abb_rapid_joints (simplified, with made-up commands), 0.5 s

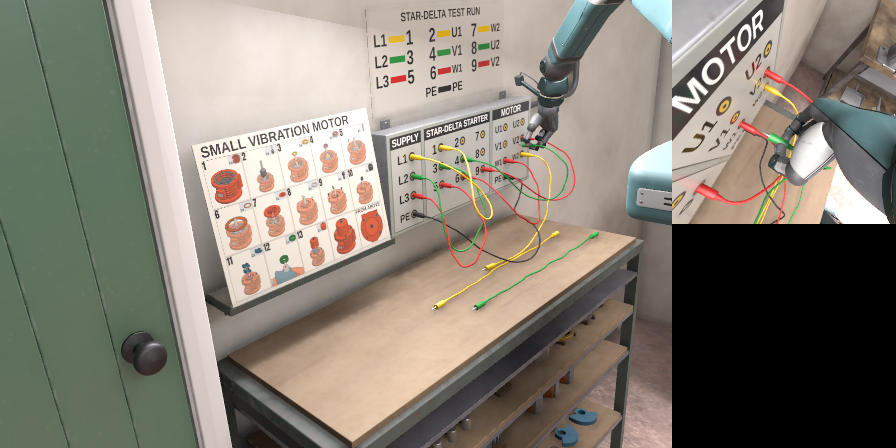R joints 36 50 80 34 65, 602 -349 1116, 30 46 -84, -3 -87 -48, 0, tips 20 35 106, 19 56 107, 6 45 63. Torso joints 870. Camera -183 1025 1472, 72 -61 -33, -66 -74 -9
MoveAbsJ [36.0,50.1,80.0,33.9,64.8], v10, fine, tool0;
g_MoveTo 0.0;
Set_thumb [20.4,35.2,105.8];
Set_index [18.6,55.7,107.5];
Set_middle [6.4,44.7,62.5];
Set_torso [870.1];

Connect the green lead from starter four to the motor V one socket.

MoveAbsJ [34.5,54.4,72.3,36.9,65.0], v80, fine, tool0;
Set_thumb [19.4,42.2,103.8];
Set_index [19.6,49.7,104.5];
Set_middle [6.4,44.8,62.5];
